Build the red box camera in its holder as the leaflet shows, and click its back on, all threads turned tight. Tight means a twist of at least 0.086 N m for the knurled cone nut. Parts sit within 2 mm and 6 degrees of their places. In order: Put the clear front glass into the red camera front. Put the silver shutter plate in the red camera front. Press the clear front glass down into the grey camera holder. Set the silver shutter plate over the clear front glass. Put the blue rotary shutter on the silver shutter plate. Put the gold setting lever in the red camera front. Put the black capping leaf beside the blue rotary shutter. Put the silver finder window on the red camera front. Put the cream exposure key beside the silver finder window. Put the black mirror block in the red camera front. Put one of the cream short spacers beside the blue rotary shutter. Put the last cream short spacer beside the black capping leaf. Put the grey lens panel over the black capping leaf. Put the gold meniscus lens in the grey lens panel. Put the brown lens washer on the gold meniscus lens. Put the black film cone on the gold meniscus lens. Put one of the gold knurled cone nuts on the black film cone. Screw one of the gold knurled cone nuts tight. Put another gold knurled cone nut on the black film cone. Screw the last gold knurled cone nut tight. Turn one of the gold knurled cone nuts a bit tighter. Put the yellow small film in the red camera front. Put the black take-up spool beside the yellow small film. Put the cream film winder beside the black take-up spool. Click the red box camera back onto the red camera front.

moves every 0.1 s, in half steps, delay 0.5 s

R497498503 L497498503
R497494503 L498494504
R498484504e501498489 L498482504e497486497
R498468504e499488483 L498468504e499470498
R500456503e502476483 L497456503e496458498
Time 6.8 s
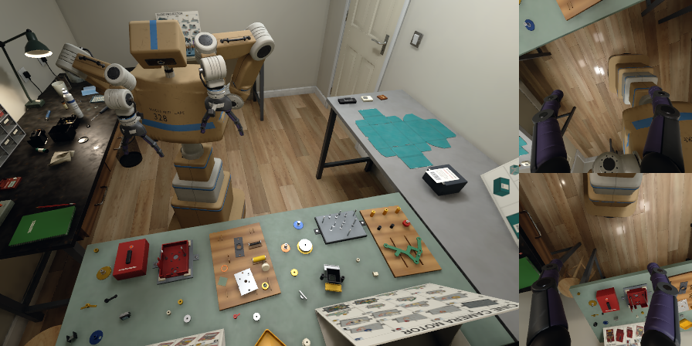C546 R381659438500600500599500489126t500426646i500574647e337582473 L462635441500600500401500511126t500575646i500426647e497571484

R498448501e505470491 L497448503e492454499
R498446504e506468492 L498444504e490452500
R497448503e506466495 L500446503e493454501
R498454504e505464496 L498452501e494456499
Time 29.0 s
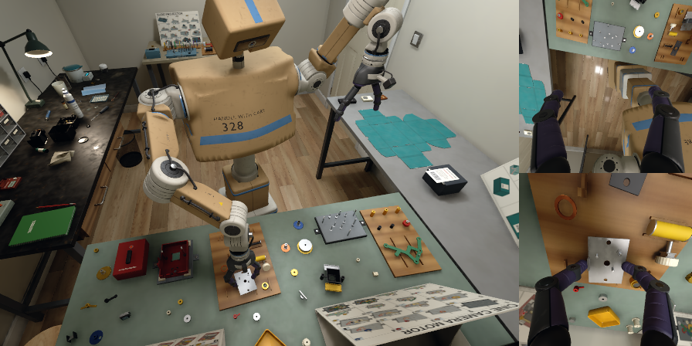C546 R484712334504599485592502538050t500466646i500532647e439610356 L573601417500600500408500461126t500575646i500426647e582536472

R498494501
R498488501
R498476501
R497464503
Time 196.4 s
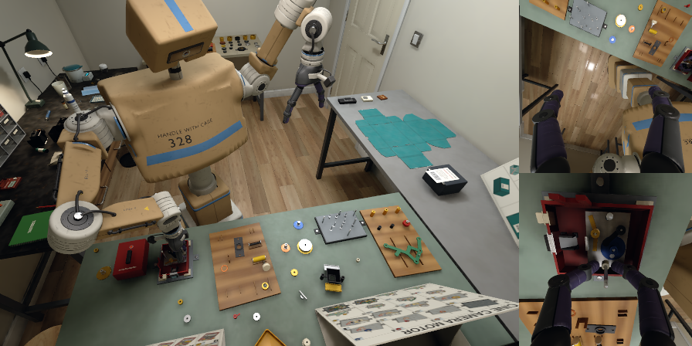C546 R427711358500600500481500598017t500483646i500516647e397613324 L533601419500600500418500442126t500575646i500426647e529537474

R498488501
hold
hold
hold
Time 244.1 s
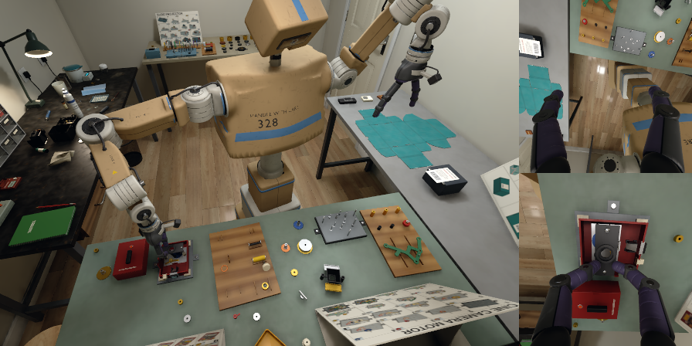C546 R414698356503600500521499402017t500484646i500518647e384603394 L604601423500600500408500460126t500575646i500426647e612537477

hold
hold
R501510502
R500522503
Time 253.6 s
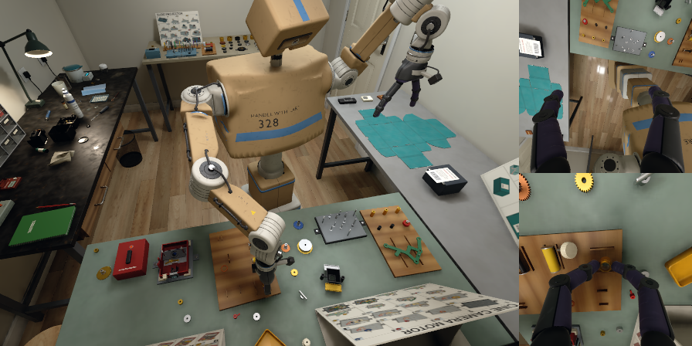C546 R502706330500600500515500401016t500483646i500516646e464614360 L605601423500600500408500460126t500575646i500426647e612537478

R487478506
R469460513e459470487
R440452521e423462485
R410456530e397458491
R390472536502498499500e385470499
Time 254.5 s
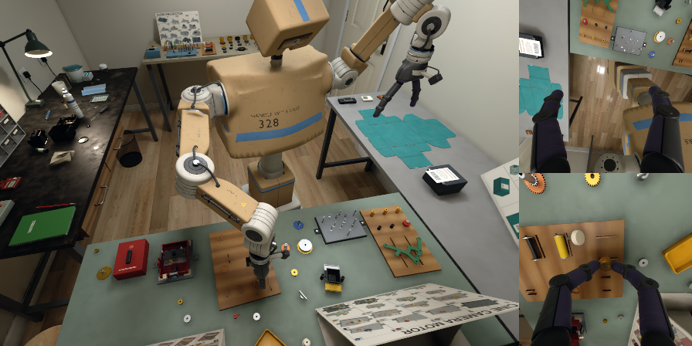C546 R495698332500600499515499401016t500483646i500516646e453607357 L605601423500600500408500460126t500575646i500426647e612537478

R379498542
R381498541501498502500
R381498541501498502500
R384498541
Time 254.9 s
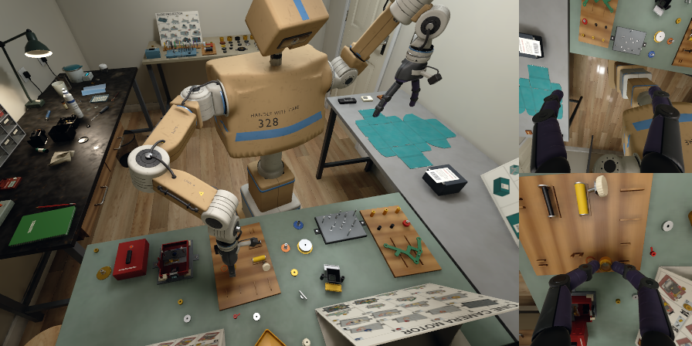C546 R472695339501600499517499401016t500483646i500516646e427603360 L604601423500600500408500460126t500575646i500426647e613536478

R387500539502498499500
R407512532
R432528525
R465538514500500503500
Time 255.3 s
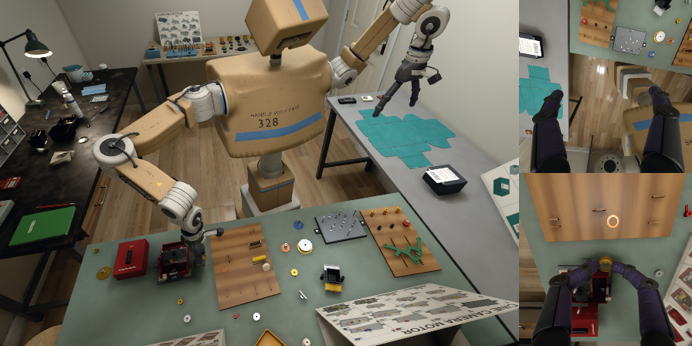C546 R446695348501600500518499402016t500483646i500516646e404603372 L604601423500600500408500460126t500575646i500426647e613536478

R488540505
R500526503
hold
hold
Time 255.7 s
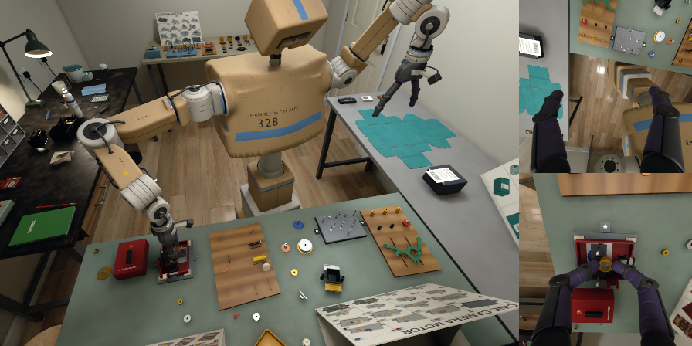C546 R423696355502600500519500402016t500483646i500516646e388602389 L604601423500600500408500460126t500575646i500426647e613536477

hold
hold
Rt500510496i500488496
R503496500
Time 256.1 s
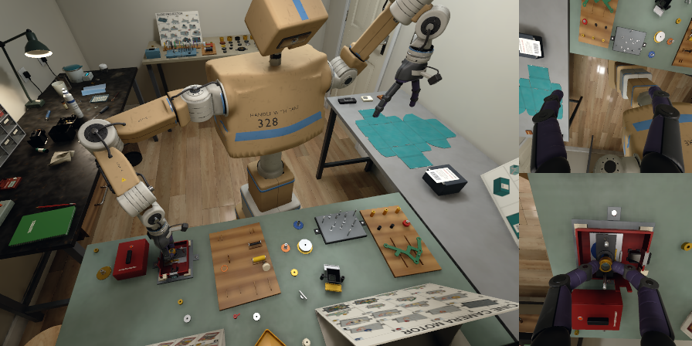C546 R418704357501600501519500402016t500483646i500516646e387604389 L604601422500600500408500460126t500575646i500426647e613536477

R506494501
hold
hold
hold
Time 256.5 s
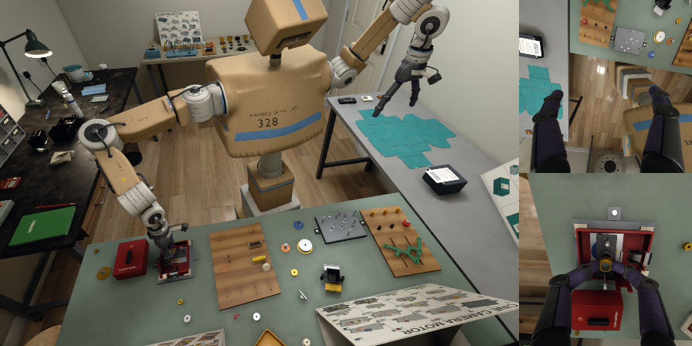C546 R418704357501600500519500402016t500483646i500516646e387604390 L604601423500600500408500460126t500575646i500426647e613536477

R503506503
R501514504499500498500
R499514506
R501508504
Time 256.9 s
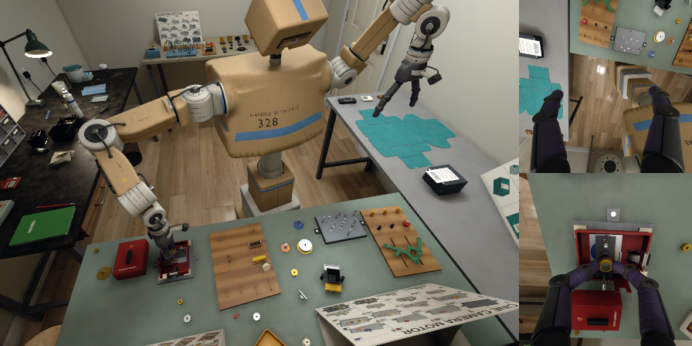C546 R418704357501600500519500402016t500484646i500517647e387604389 L604601423500600500408500460126t500575646i500426647e613536477

hold
R501498502
hold
hold
hold
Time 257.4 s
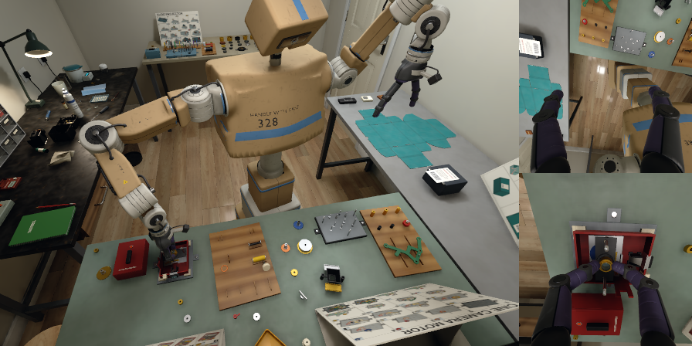C546 R418706357502600500519500402016t500484646i500517647e388604389 L604601423500600500408500460126t500575646i500426647e613536477

hold
hold
R499496506
hold
R500498503
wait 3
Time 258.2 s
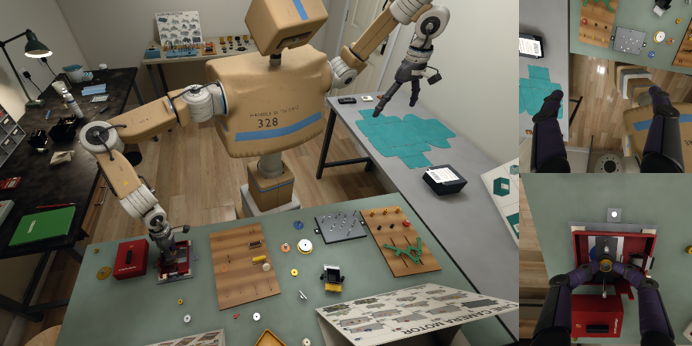C546 R419707357502600500519500402016t500484646i500517647e388605389 L604601423500600500408500460126t500575646i500426647e613536477

R501498502
hold
hold
Rt500507497i500490497
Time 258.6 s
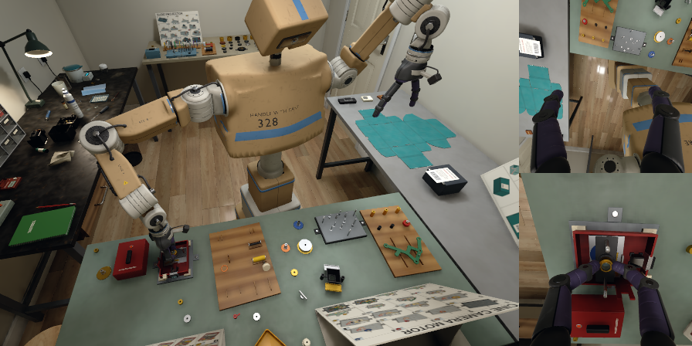C546 R418707357502600500519500402016t500484646i500517647e388605389 L604601423500600500408500460126t500575646i500426647e613536477

Rt500502499i500497499
R501498504t500499500i500501500
Rt500497500i500503500
Rt500495500i500505500
Rt500494500i500505500
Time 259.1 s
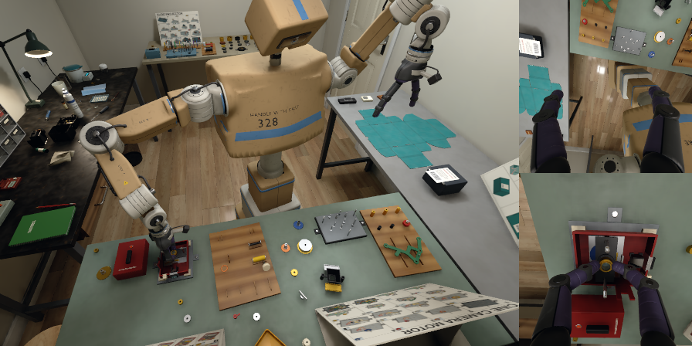C546 R418707357502600500519500402016t500484646i500517647e388605389 L604601423500600500408500460126t500575646i500426647e613536477

Rt500496500
R501496502i500501500
hold
hold
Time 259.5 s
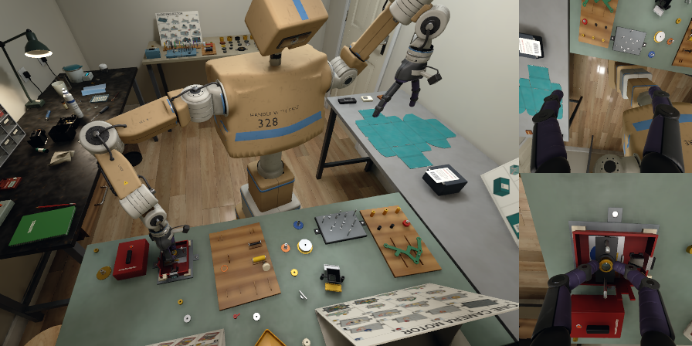C546 R418707357502600500519499402020t500482646i500519647e388605389 L604601423500600500408500460126t500575646i500426647e613536477

R501486502
R500472503
R500454503
R503444503
R503448503
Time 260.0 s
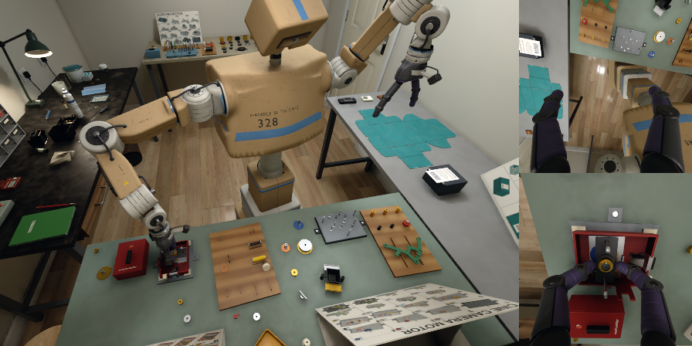C546 R418708357502600500519500402030t500477646i500523647e388605389 L604601423500600500408500460126t500575646i500426647e613536477

R501458502
R501474502
hold
R501496502
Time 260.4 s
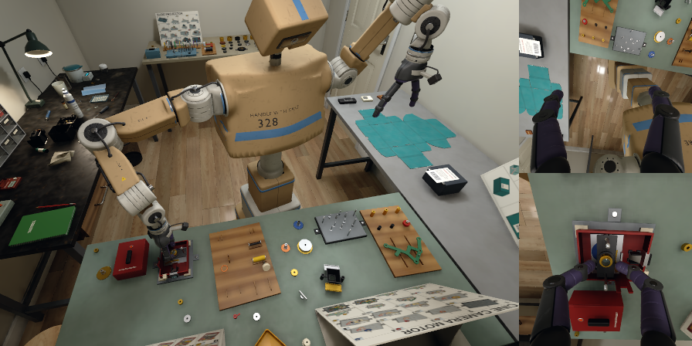C546 R418702357502600500519499402030t500476646i500523647e386603391 L604601423500600500408500460126t500575646i500426647e613536477

hold
R504496502500498500500t500505500i500494500
R524496498500494500500
R549498491500488500500t500505500i500494500
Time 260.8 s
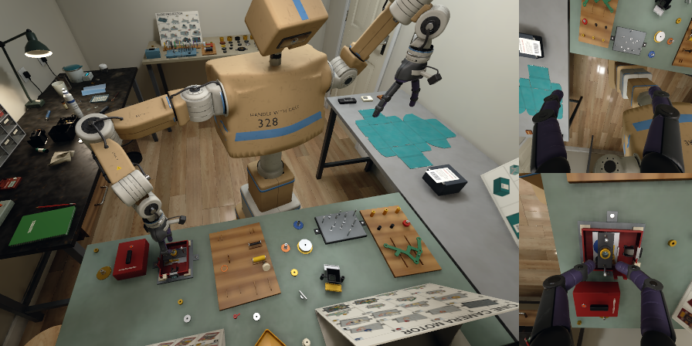C546 R418694357502600500519499402030t500476646i500523647e385602393 L604601423500600500408500460126t500575646i500426647e613536477

R578500482498478501500i500496499
R603502477498470501500t500506498i500491497e565500418
R619502475501468502500t500501500i500499500e587498410
R622502472500466503500e598502414
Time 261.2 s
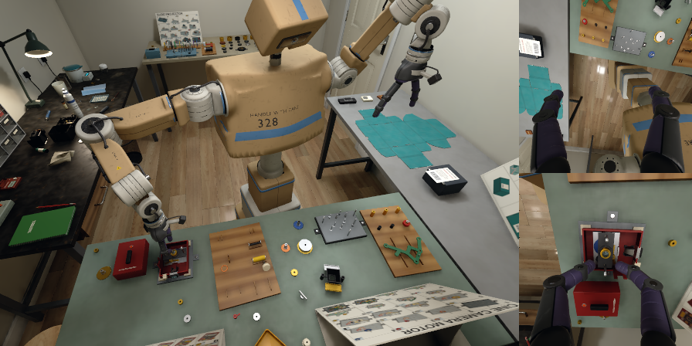C546 R419694357502600500520500402028t500477646i500522647e385602393 L604601423500600500408500460126t500575646i500426647e613536477

R617514479498468501500
R607524479499470498500
R583526484499478498500i500501500
R555522491500484500500
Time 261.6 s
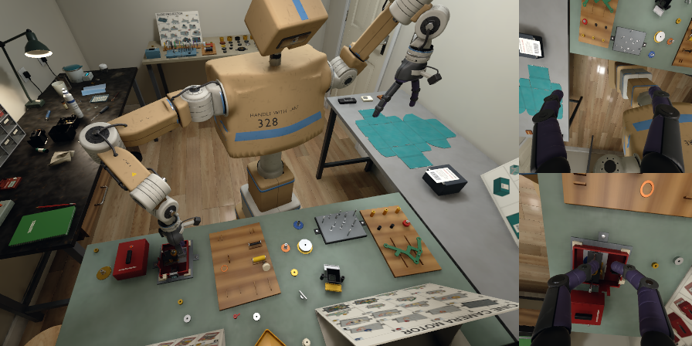C546 R434695353501600500534499406015t500483646i500515646e394603381 L604601423500600500408500460126t500575646i500426647e612537477

R529512497
hold
hold
R497498503
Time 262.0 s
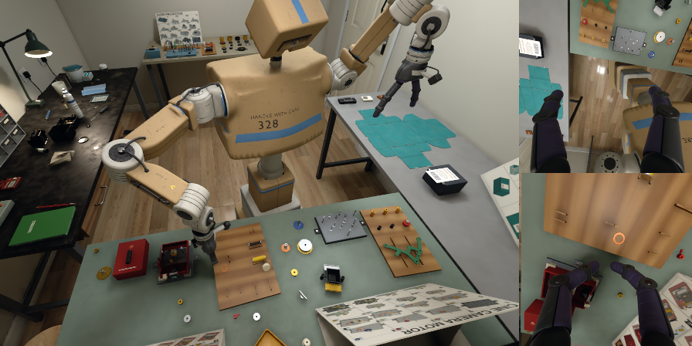C546 R458698347500600500555500416015t500483646i500515647e414604365 L605601423500600500408500460126t500575646i500426647e611537478

R498502501
R498516501498498501500
R498532501498496501500
R498542501499496498500
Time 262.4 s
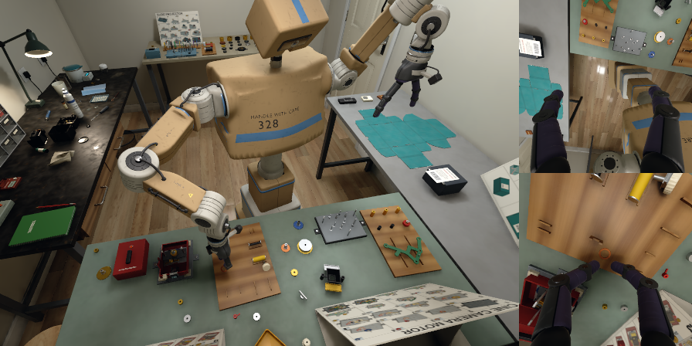C546 R466702346500600501561501420016t500483646i500516647e422607362 L605601423500600500408500460126t500575646i500426647e611537478

R498542501
R498532501
R498522501
R500512503
